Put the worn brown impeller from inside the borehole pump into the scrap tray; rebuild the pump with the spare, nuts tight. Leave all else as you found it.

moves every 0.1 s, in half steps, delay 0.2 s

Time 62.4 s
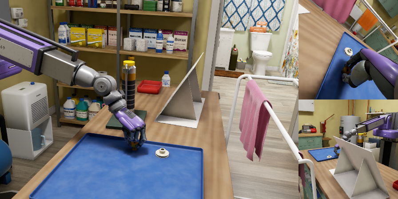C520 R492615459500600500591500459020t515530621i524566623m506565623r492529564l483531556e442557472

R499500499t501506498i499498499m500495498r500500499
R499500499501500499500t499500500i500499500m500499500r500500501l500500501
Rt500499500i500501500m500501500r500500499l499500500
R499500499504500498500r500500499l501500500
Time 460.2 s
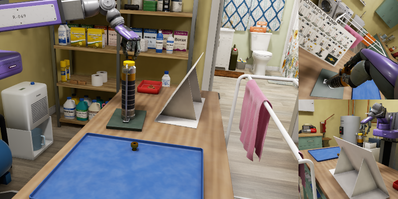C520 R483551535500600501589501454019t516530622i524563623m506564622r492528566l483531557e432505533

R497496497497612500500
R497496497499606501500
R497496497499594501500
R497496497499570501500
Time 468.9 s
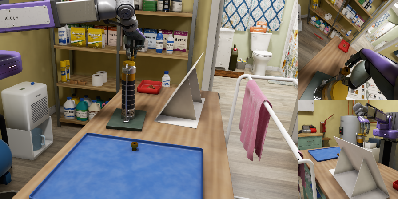C520 R483551535500600500530500595028t515526622i524569623m507569623r492531579l482532570e453504506

Rt501506498i499499499m499498499r500499497l500500498
Rt501512495i499496498m499496497r500499496l501499496
Rt502514495i500494498m499494497r500499496
Rt501514496i500493499m500493498r500499496l502499496
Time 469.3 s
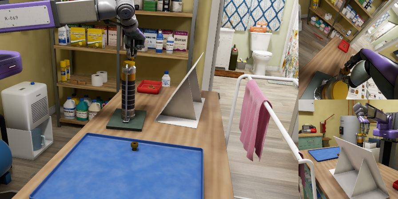C520 R483551535500600500530500595021t515530621i523566623m506566622r492531577l482532568e453504506

R497498500500518500500r500499496l502500496
R497498500500548500500i499494499r500499496l501500496
R497498500500578500500m500494498r500499496l501499496
R496498499500600500500r500499496l500499496
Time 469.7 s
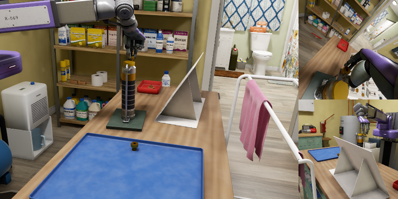C520 R483551535500600500543500590020t514530621i524565623m506565622r492530573l484531563e449504507

R497498500499610499500t503514496r500499496l500500496
R499498499499612499500r500499496
R499498499499612499500r500499496
R499498499500610497500
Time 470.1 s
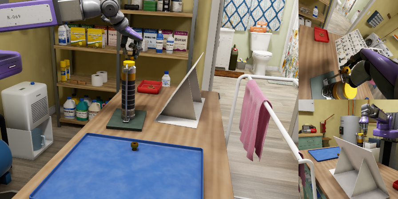C520 R483551535499600500592501538020t515531622i524565623m506565622r492528568l483531558e435505517

R499498499497612497500r500500497l500500499
R499498499499612499500
R499498499499612499500
R499498499497614500500
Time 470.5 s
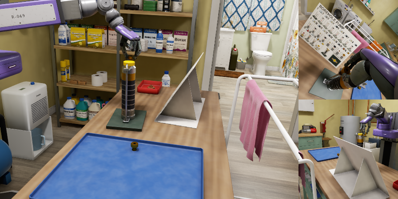C520 R482551535499600501596501472020t515531622i524566623m506565622r492528566l483531557e431505529

R500498497497614500500r500501498
R500498497497612500500
R500498497499606501500
R500498497499596501500
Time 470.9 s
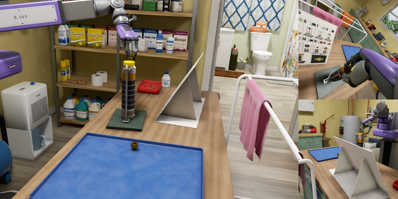C520 R483551536501600501540501408020t516531622i524566623m506565622r492529565l483531557e445504549

R498498496497570503500
R498498496497536503500
hold
hold
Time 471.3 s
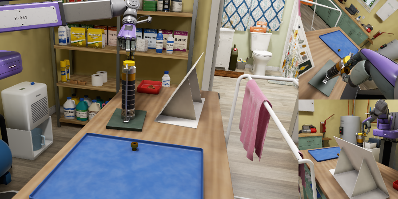C520 R483551536500600500491500400020t516530622i524565623m506565622r492529564l483531556e458504553

R498498496500498500500t500510496i499495499m500496498
R498498496500492500500t500503499i500498500m500499500
R498498496500466500500t500499500i500501500m500501500r500499500
R497498497500434500500r500499500
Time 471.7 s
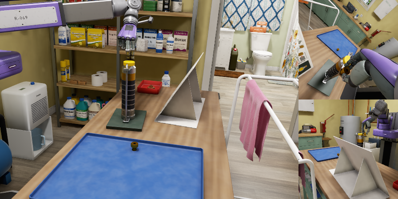C520 R483551536500600500493500400020t516529622i524565623m506565622r492529564l483531556e458504553

R497498497500410500500i500502500m500501500r500500499
R497498497500396500500t499500500i500502500m500501500r500501500
R497498497501390499500t500498500i500504500m500503500
R497498497501388499500t500496500i500504500m500504500
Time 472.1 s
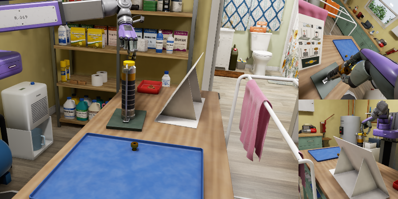C520 R483551535499600500547500412024t516528622i524567623m506566622r492528565l483531557e444504548

R497498497501388499500t500496499i500502500
R497498497501388499500m500502500r500500503l500500502
R499496499503390497500t499499500i500501500r499501507l500500508
R499496499503388497500m500501500r499501506l500500506
